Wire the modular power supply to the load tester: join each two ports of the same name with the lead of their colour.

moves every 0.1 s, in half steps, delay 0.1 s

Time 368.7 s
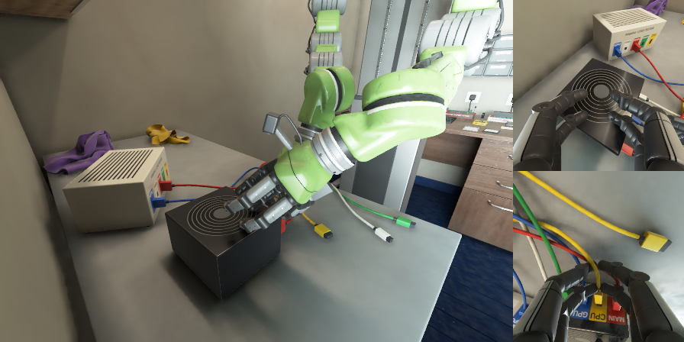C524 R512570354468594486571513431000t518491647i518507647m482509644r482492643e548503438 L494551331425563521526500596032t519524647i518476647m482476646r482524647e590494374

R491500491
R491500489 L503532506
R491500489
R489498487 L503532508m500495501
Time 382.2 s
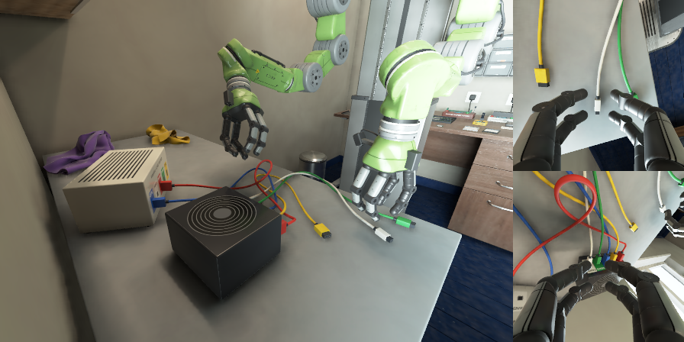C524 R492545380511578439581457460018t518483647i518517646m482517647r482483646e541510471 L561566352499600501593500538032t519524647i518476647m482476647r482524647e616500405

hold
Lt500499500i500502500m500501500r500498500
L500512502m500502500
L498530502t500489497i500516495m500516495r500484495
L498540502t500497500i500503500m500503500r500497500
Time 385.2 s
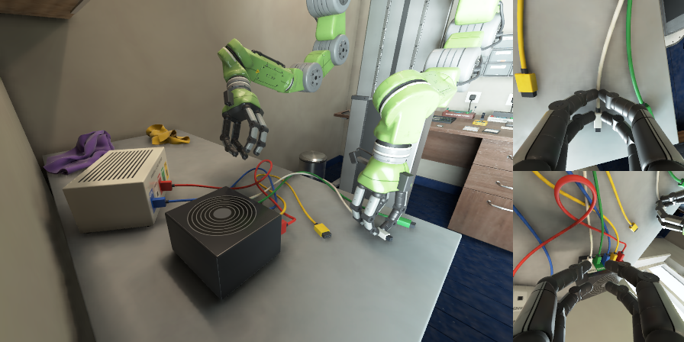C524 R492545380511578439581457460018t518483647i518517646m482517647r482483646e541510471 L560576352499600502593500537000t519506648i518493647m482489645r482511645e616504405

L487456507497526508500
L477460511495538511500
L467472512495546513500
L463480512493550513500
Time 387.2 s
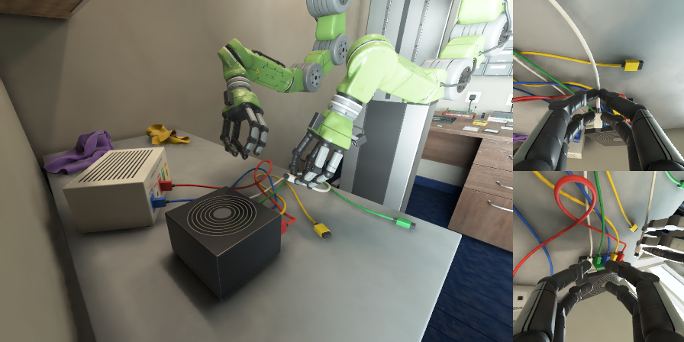C524 R492545380511578439581457460018t518483647i518517646m482517647r482483646e541510471 L523555364456589492525504403000t519506648i518493647m482489645r482511645e616509409

L490492505492514505500
L496496504496508502500
hold
L500500500
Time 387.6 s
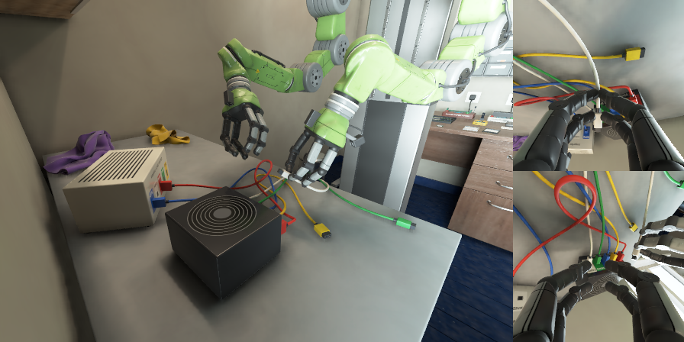C524 R492544380511578439581457460018t518483647i518517646m482517647r482483646e541510471 L521554364453588492517500401000t519506648i518493647m482489645r482511645e616510410

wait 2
L502498502
hold
B501499500
B501498500
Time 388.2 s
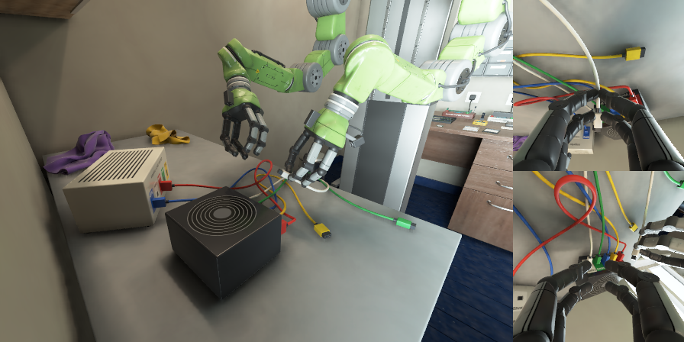C524 R492545380511578439581457460018t518483647i518517646m482517647r482483646e541510471 L521554364453588492517500401000t519506648i518493647m482489645r482511645e616510410

B502496500
B503495500
B504494500
B504494500
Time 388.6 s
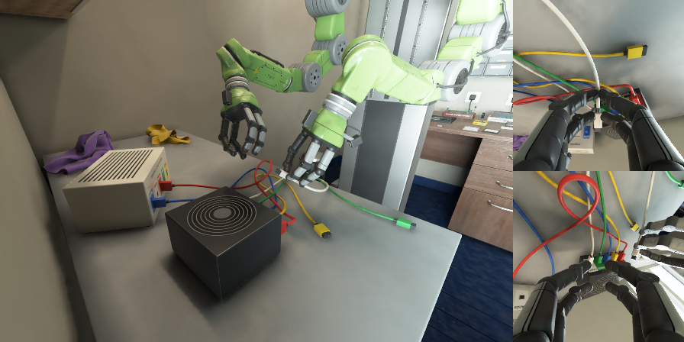C524 R491544381511578439581457460018t518483647i518517646m482517647r482483646e539510471 L520554365453588492517500401000t519506648i518493647m482489645r482511645e614510410

B504493500
B505492500
B505492500
B505491500
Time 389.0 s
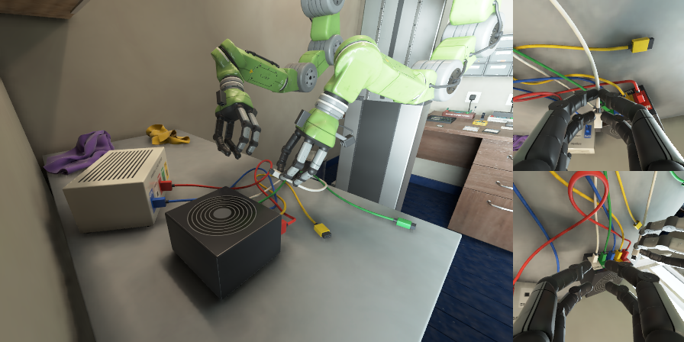C524 R487544381511578439581457460018t518483647i518517646m482517647r482483646e536510472 L516554366453588492517500401000t519506648i518493647m482489645r482511645e611510411

B505491500
B506491500
B506491500
B506491500
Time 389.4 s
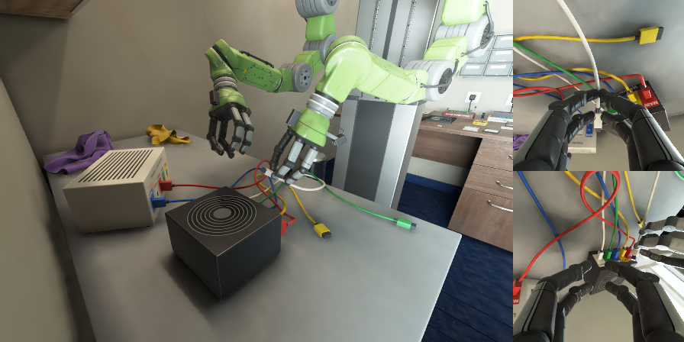C524 R483544383511578439581457460018t518483647i518517646m482517647r482483646e532510473 L512554367453588492517500401000t519506648i518493647m482489645r482511645e607510412

B505491500
B505492499
B504493499
B504494500
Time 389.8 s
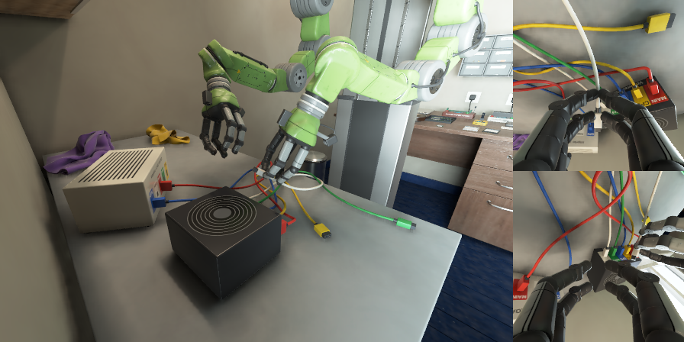C524 R479545384511578439581457460018t518483647i518517646m482517647r482483646e527510474 L507554368453588492517500401000t519506648i518493647m482489645r482511645e602510413

B504494500
B503495500
B502496500
B502497500
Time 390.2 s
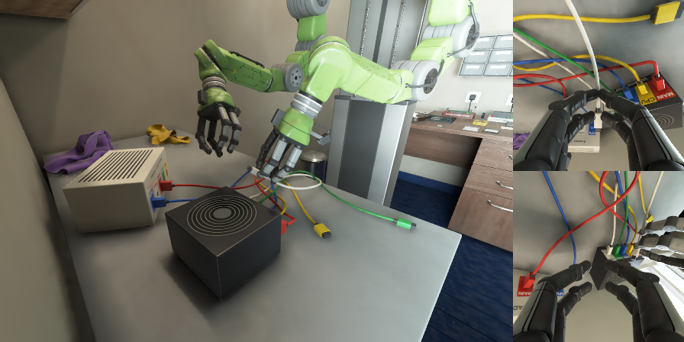C524 R476544384511578439581457460018t518483647i518517646m482517647r482483646e525510475 L505554369453588492517500401000t519506648i518493647m482489645r482511645e599510414

hold
hold
B500499500
B501498500
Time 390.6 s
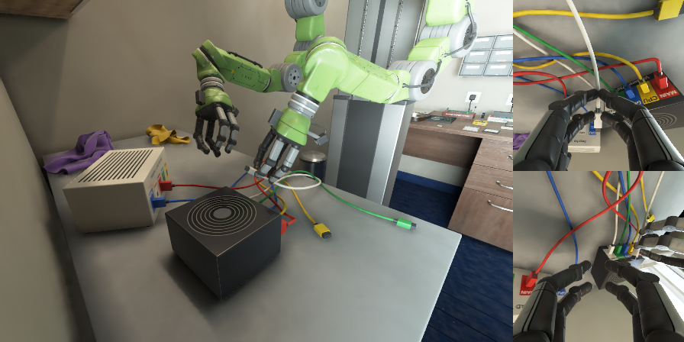C524 R475545385511578439581457460018t518483647i518517646m482517647r482483646e524510475 L503554369453588492517500401000t519506648i518493647m482489645r482511645e598510414

B502497500
B502497500
B502496500
B503495500
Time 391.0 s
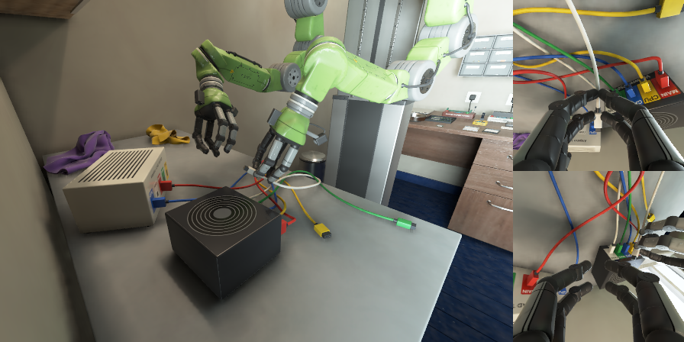C524 R474544385511578439581457460018t518483647i518517646m482517647r482483646e522510475 L503554369453588492517500401000t519506648i518493647m482489645r482511645e597510414

B504494500
B504494500
B504493500
B505492500
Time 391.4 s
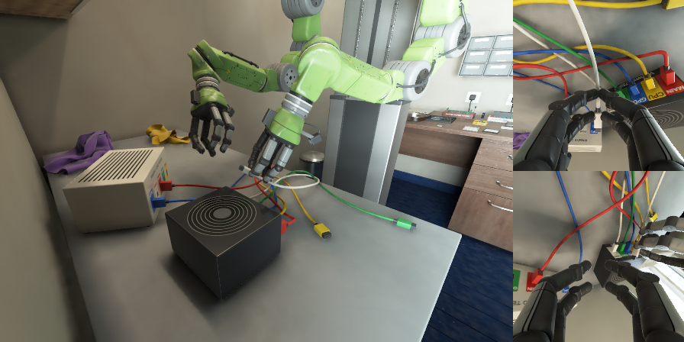C524 R471544386511578439581457460018t518483647i518517646m482517647r482483646e520510476 L500554370453588492517500401000t519506648i518493647m482489645r482511645e595510415

B505492500
B505492500
B505491500
B506490500
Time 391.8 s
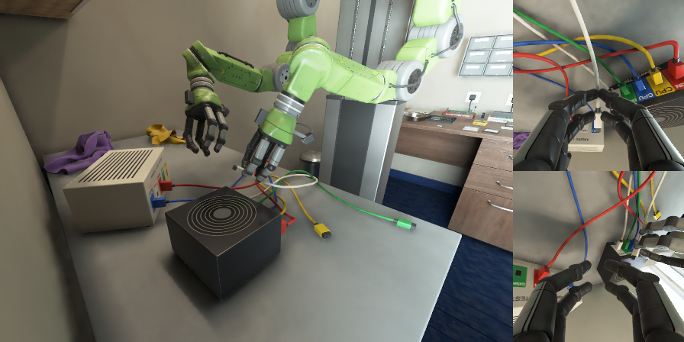C524 R467545387511578439581457460018t518483647i518517646m482517647r482483646e516510477 L496554371453588492517500401000t519506648i518493647m482489645r482511645e591510416

B506491500
B506491500
B506491500
B506491500
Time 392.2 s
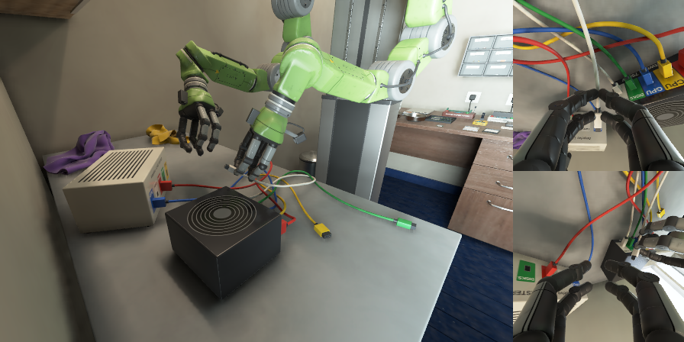C524 R463545388511578439581457460018t518483647i518517646m482517647r482483646e511510478 L491554372453588492517500401000t519506648i518493647m482489645r482511645e586510417

B505491500
B505491500
B505492500
B505493500
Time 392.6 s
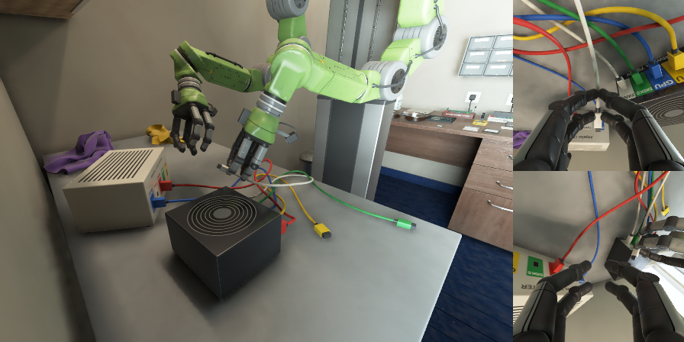C524 R458545389511578439581457460018t518483647i518517646m482517647r482483646e507510479 L487554373453588492517500401000t519506648i518493647m482489645r482511645e582510418

B504493500
B504494500
B503495500
B503495500
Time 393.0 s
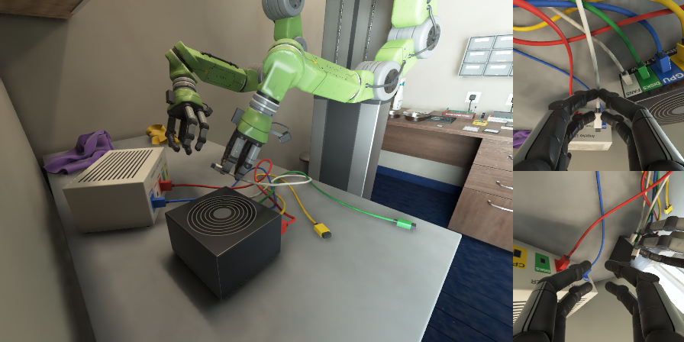C524 R455545390511578439581457460018t518483647i518517646m482517647r482483646e504510480 L484554374453588492517500401000t519506648i518493647m482489645r482511645e578510419

B502496500
B502497500
hold
hold
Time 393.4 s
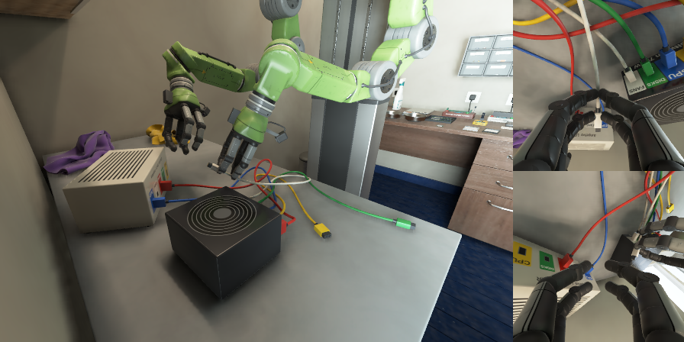C524 R453545390511578439581457460018t518483647i518517646m482517647r482483646e502510481 L482554374453588492517500401000t519506648i518493648m482489645r482511645e577510419

B500499500
hold
B501498500
B502497500
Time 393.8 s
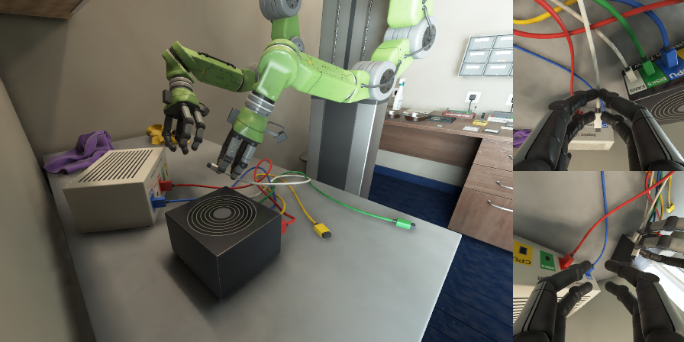C524 R453544390511578439581457460018t518483647i518517646m482517647r482483646e501510481 L482554374453588492517500401000t519506648i518493648m482489645r482511645e576510420

B503495500
B504494500
B504494500
B504493499
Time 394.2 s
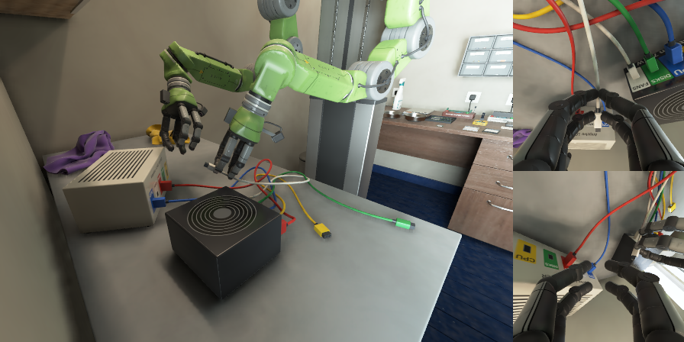C524 R451544391511578439581457460018t518483647i518517646m482517647r482483646e499510481 L479554375453588492517500401000t519506648i518493648m482489645r482511645e574510420

B505492499
B506492500
B506492500
B505491500
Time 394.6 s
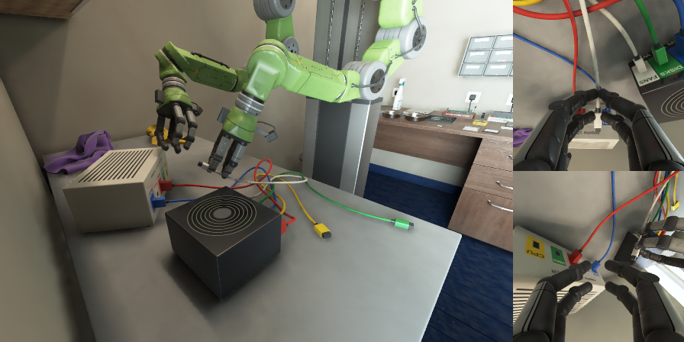C524 R447544392511578439581457460018t518483647i518517646m482517647r482483646e496510482 L476554376453588492516500401000t519506648i518493648m482489645r482511645e570510421

B505490500
B506491500
B506491500
B505491500
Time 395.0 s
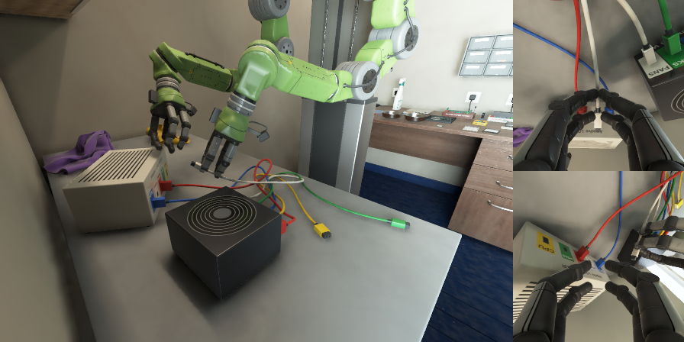C524 R442544393511578439581457460018t518483647i518517646m482517647r482483646e491510483 L471554377453588492516500401000t519506648i518493648m482489645r482511645e566510422

B505492500
B505493500
B504493500
B503494500
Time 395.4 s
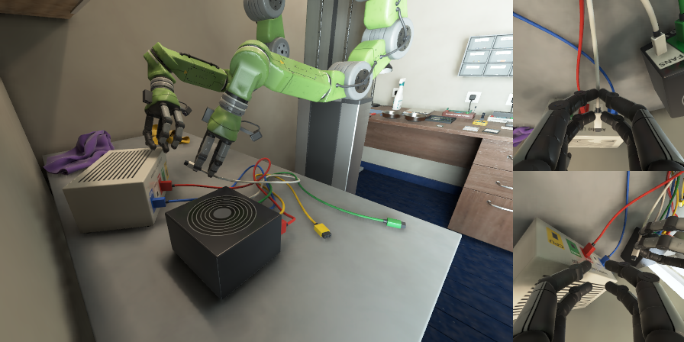C524 R438545394511578439581457460018t518483647i518517646m482517647r482483646e487510484 L467554378453588492516500401000t519506648i518493648m482489645r482511645e562510423

B503495500
B503496500
B502497500
hold
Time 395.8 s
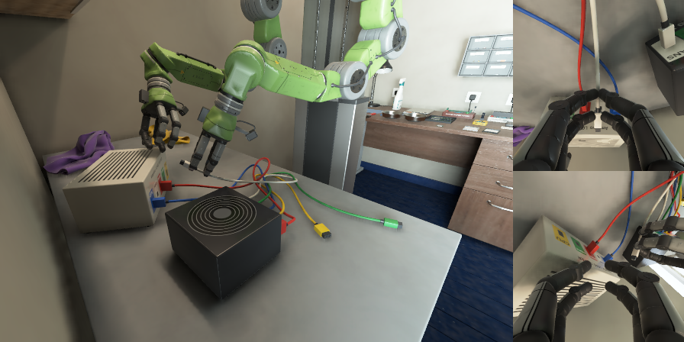C524 R436544395511578439581457460018t518483647i518517646m482517647r482483646e485510485 L464554379453588492516500401000t519506648i518493648m482489645r482511645e559510424

hold
hold
hold
hold
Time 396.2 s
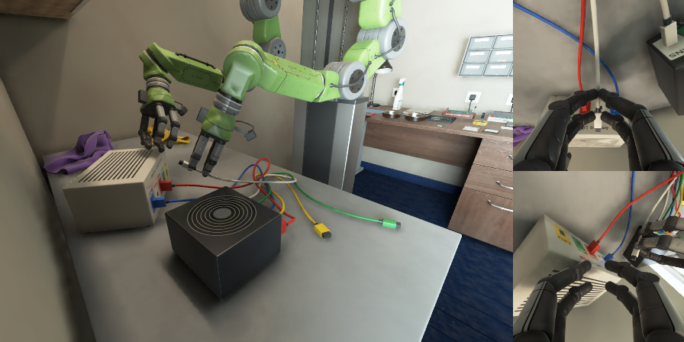C524 R435544395511578439581457460018t518483647i518517646m482517647r482483646e484510485 L464554379453588492516500401000t519506648i518493648m482489645r482511645e559510424

hold
R492496499499504510500 L498502500501500494500
R483492496498508520500 L496504498503500488500
R475488491499512530500 L492506499502500480500
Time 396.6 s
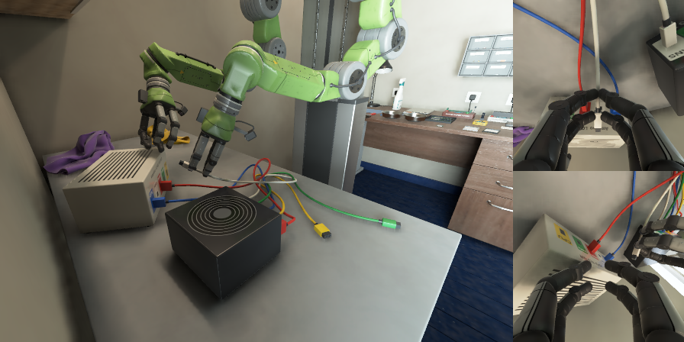C524 R435544395508578438582460459018t518483647i518517646m482517647r482483646e485510485 L464555379454589493516500401000t519506648i518493648m482489645r482511645e558509423

R466484488500516540500 L490508497503500475500
R460484486501520546500 L488510497505500469500
R462488488501520544500 L485512496506500465500
R471500491500516536500 L483514496504498465500
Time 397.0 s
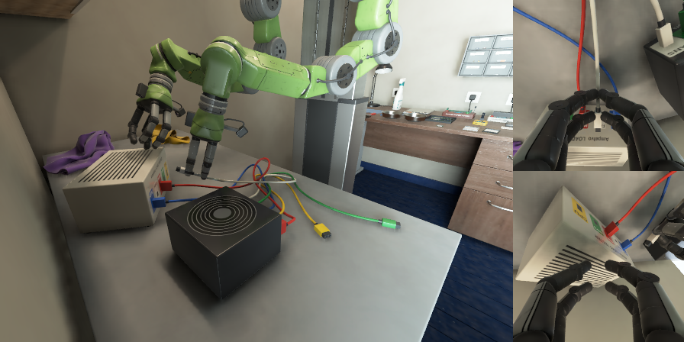C524 R427541392481577439585482450018t518483647i518517646m482517647r482483646e489512486 L462557378471596495516500401000t519506648i518493648m482489645r482511645e548505418

R479510492501512528500 L481516496504498467500
R492518497500506518500 L481520496505500473500
R500520500 L479520496504500479500
R502518502500502502500 L479522496500500486500
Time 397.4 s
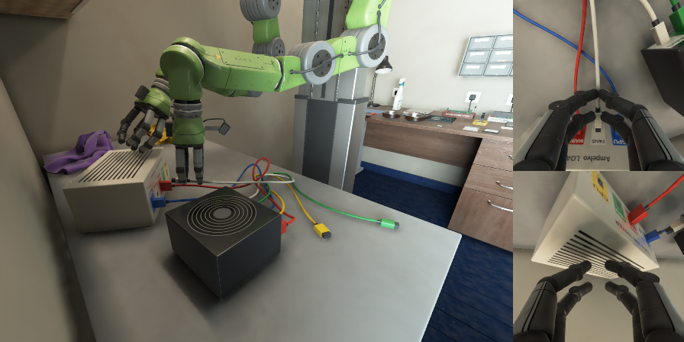C524 R421543390460571442582500443018t518483647i518517646m482517647r482483646e491515487 L459561377494600500517500402000t519506647i518493647m482489645r482511645e532498412

R502516502 L480522498499500492500
R502516502 L486518500
R502522502 L490512499
R502524502i500500501 L494506499
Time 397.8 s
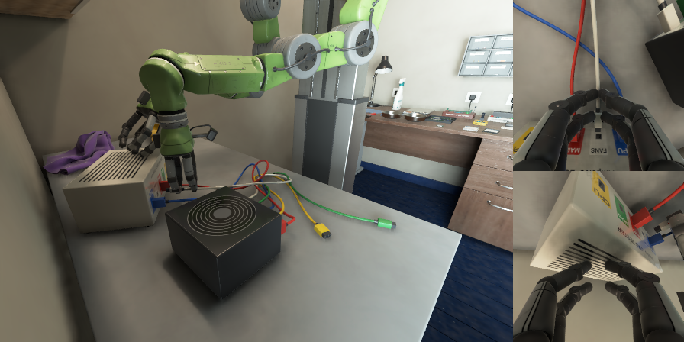C524 R421545390459570442582500442018t518483647i518517646m482517647r482483646e492516488 L455566376502600500517500402000t519506647i518493647m482489645r482511645e523495409

hold
hold
Rt501501500i500501502
hold
hold
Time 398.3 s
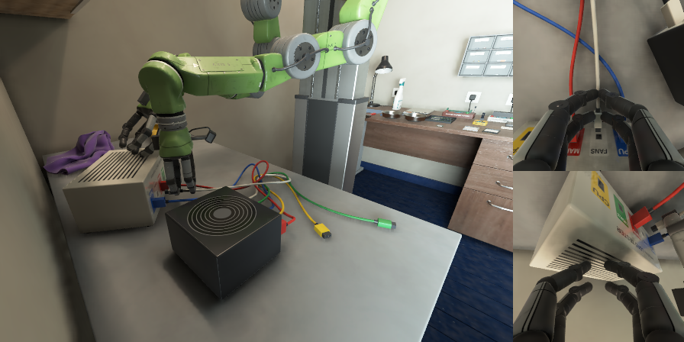C524 R421545390459570442582500442018t518482647i518516646m482517647r482483646e492516487 L454567376502600500517500402000t519506647i518493648m482489645r482511645e522495409

Ri500502502 L500500498
L498502498
Rt502502500
Ri500503502
hold
Ri500503502
R502524504 L498500498500500498500
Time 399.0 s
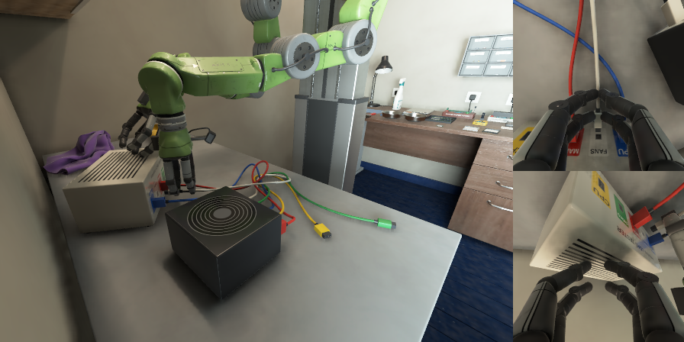C524 R421545390459570442582500443017t518483647i518516646m482517647r482483646e492516487 L454567376502600500517500402000t519506647i518493648m482489645r482511645e522495408

Ri500503502 L494500497500500496500
Rt502502499 L492498497500502496500
L492498497499502494500
Ri500504502 L492500497
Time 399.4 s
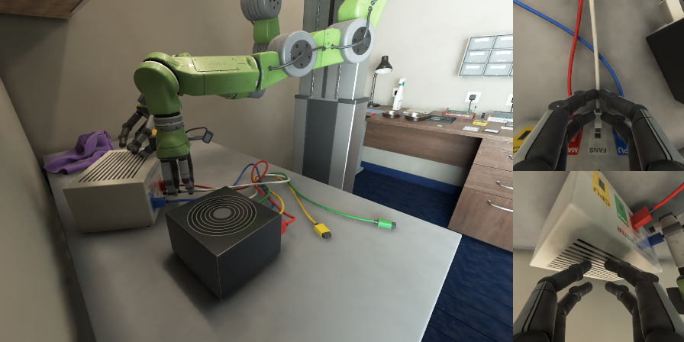C524 R421545390459570442582500443017t518483647i518516646m482517647r482483646e492516487 L453567376504600500517499401000t519506647i518493648m482489645r482511645e520494408

L492500499499500494500
L494500499
Rt501501500 L492498497
L494500499
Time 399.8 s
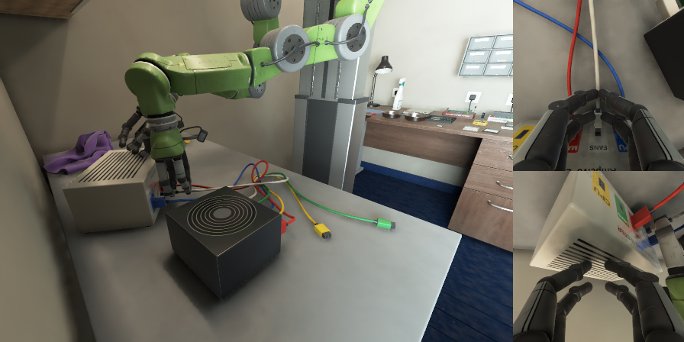C524 R421545390459570441582500443017t519483646i518517646m482517647r482483646e492516487 L451567375508600499517498401000t519506647i518493648m482489645r482511645e515491407

L494500499
L494500499
Ri500504503 L492500499
L492498497
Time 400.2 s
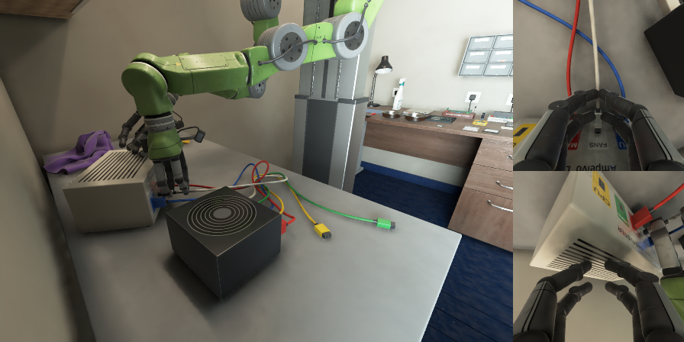C524 R421545390459570441582500443017t519483646i518516646m482517647r482483646e492516487 L450567375508600499517498401000t519506647i518493648m482489645r482511645e514490406

R504524504i500505503 L490498497r500458469
Rt501501500 L490500497
R506524503i500506502 L488498497
L484498498
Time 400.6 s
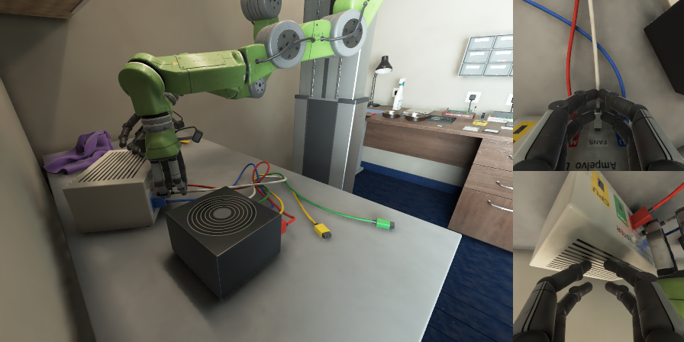C524 R421545390459570441582500442016t519483647i518515647m482517647r482483646e492516487 L449567375508600499516498401000t519506647i518493648m482489645r482510645e512489405

R509526505i500507502 L481498496
Ri500508502 L479496496
L481496496498500502500
Ri500509502 L486498498e492500499
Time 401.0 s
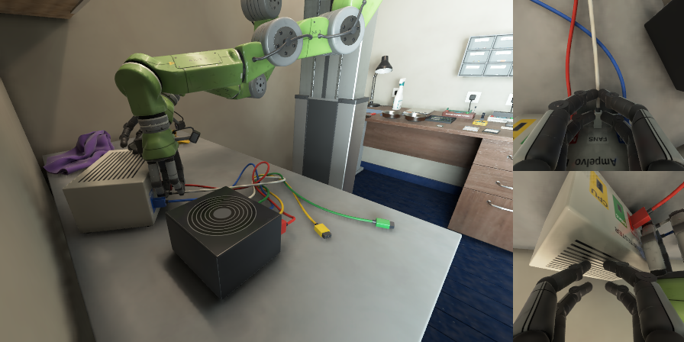C524 R422545390458569441582501442016t518482647i518515646m482517647r482483646e492516488 L447567374509600499516498401000t519506647i518493648m482489645r482510645e510488405

L486498498e494500499
Rt501503499i500509502 Le492498497
hold
R502524504i500510503
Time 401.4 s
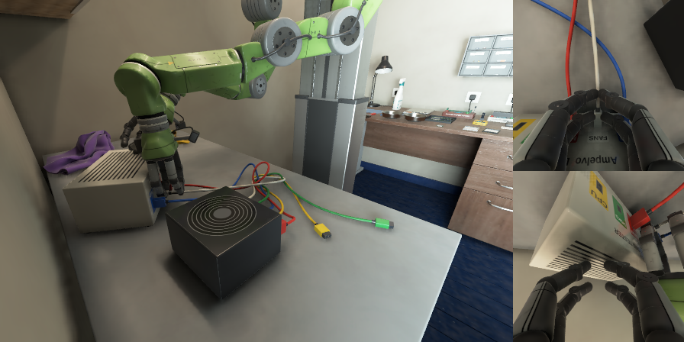C524 R422545390458569441582501442017t518483647i518516646m482517647r482483646e492517488 L447567374509600499516497401000t519506647i518493648m482489645r482510645e510488405

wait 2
Ri500510503
L488498497
R500524502i500511503 L492498499
R498524502 L496498498
R496524502 L500500500
L502500500
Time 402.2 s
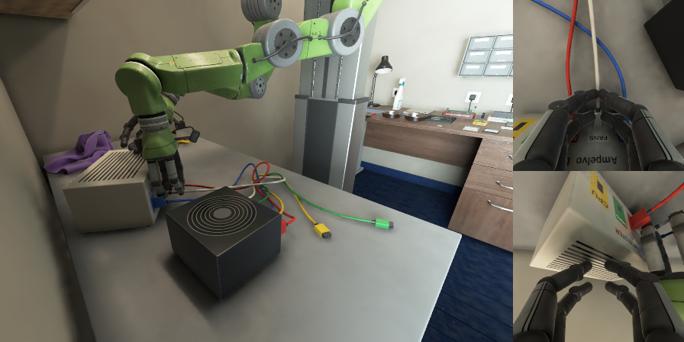C524 R422545390458570441582500442017t518484646i518517646m482517647r482483646e492517488 L447567375508600499516497401000t519506647i518493648m482489645r482510645e511489405

Rt501500501i500509504
R500524500t501499501
R500524500502500500500t501498501i500507504
Rt501497501
hold
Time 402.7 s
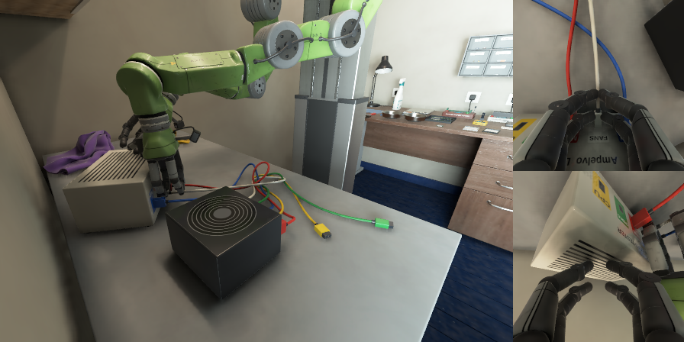C524 R421545391459570441582500443017t519486646i518519647m482517647r482483646e492516488 L447567375508600499516497401000t519506647i518493648m482489645r482511645e512490405

Rt500496501i500507503 Lt499469479i500543467m500539474r500461473
Ri500506503 Lt499485490i500524484m500523488r500477488
Rt500496501 Lt499506498i500499497m500501499r500500499
Rt500496501 Lt499513499i500489499m500492501r500508501
Rt500496502 Lt499514500i500487500m500491501r500509501
Rt500496502i500506503 Lt500509501i500489501m500492501r500508501
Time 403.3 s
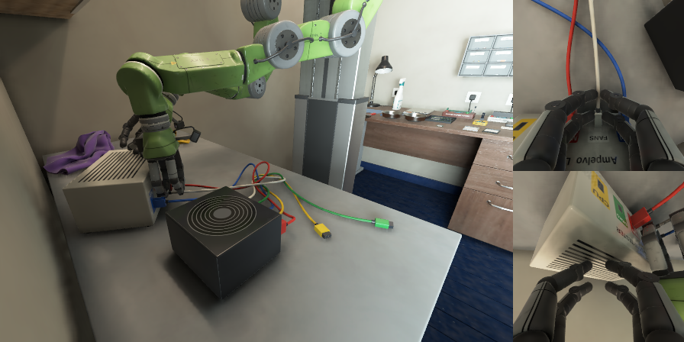C524 R421545390459570441582500443018t519484646i518518647m482517647r482483646e492516487 L447567375508600499516497401006t518512646i518490646m482487646r482513646e512490406

Lt500502500i500496500m500493501r500503500
Lm500494501
R500518502t500496501 L500496500t500499500m500494501
R500504502 L502484502r500502501
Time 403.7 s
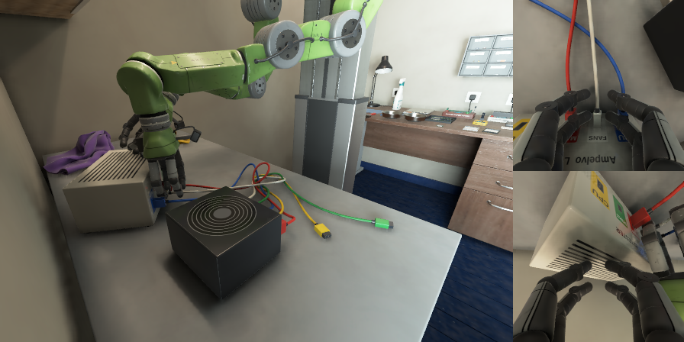C524 R421545390459570441582500443018t518484647i518517647m482517647r482483646e492516487 L448567374508600499516497401024t518520646i518480646m482482646r482518646e512489405

R501490510500498496500 L504462502500500502500m500497501r500501500
R507474523495496490500t500499500 L510438501500498504500m500502500
R516468540490494485500t500502499i500501500 L520426498504492514500m500504500r500499500e545506505
R523480560490492481500t500503499i500496498e508496517 L534428494509484531500e577524506
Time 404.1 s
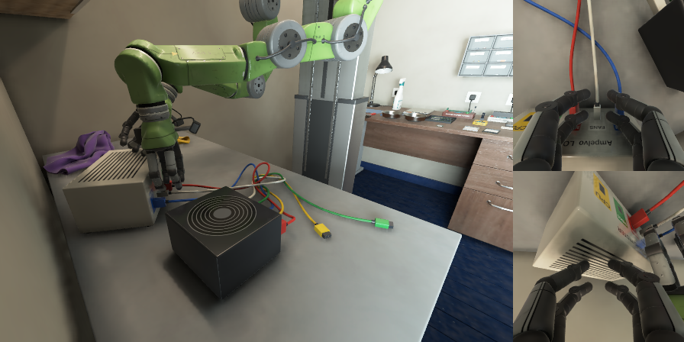C524 R421543392463571440583496444027t518480647i518523649m482517647r482483646e492516489 L448560374506600499517498401023t518519646i518480646m482477647r482520646e515489407

R526496570487490477500i500495497 L541444491515476545500
R526508572485490475500i500496498 L539466488518472552500
R522514568487490475500 L534482484520474552500
R517512561489490477500 L529488485521478546500
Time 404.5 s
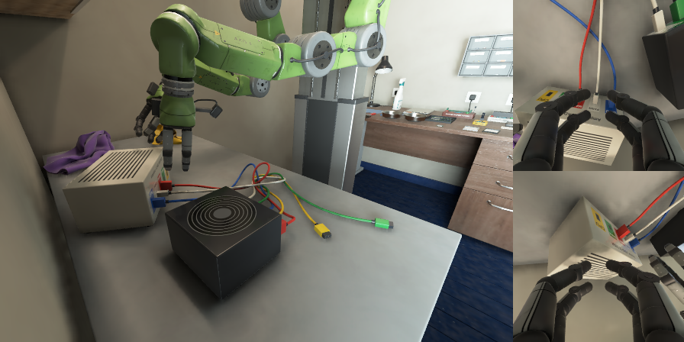C524 R427541406478570432584478450020t518483646i518518647m482517647r482483646e497516497 L454548373476597506530513406023t518519646i518480646m482481647r482519646e535496409

R516512551492492479500i500499500 L525490487518482540500
R513510543494494483500 L519492492516484532500
R512508535495494487500 L517494494513488525500
R509506527497496490500 L513494495510492517500
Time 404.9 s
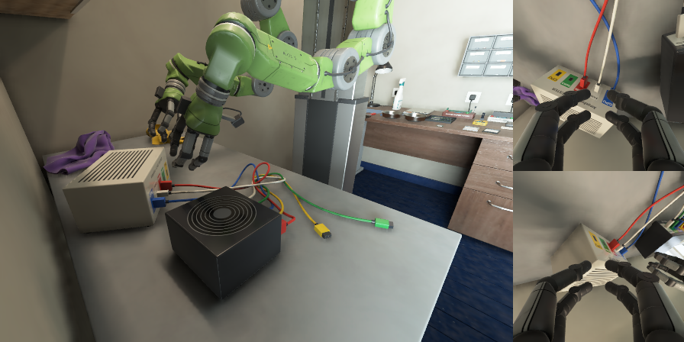C524 R430544417492568427582463457018t518483646i518517647m482517647r482483646e501516501 L459545371448584512536535414023t518519646i518480646m482481647r482519646e549503413

R506504517499496494500 L508498497507496511500
R503502508500498498500 L504500500
hold
hold
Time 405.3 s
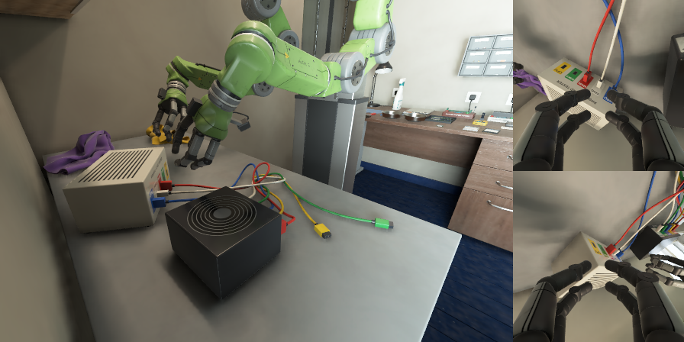C524 R432544421497566425581458460018t518483646i518517647m482517647r482483646e501516502 L460544370440579515536543417023t518519646i518480646m482481647r482519646e553505414

hold
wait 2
L504500504
hold
hold
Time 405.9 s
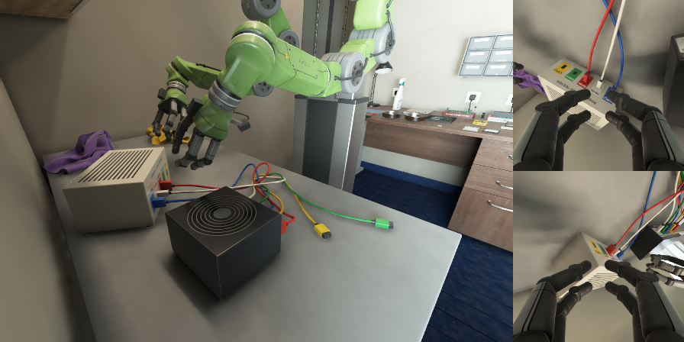C524 R431545421497567425581458459018t518483646i518517647m482517647r482483646e501516502 L460544370440579515536543417023t518519646i518480646m482481647r482519646e553505414

hold
B496502500
B486510501
B474519502
